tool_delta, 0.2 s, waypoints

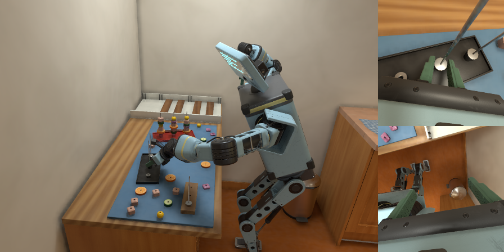R 361 566 1831, 0 100 0, 9 0 100, 110. L -181 832 1232, -65 68 34, 46 -1 89, 26. Base. Camera 1761, 1 45 89, 100 -2 0

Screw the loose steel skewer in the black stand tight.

R500500500 L501500500499500501516 B500500500
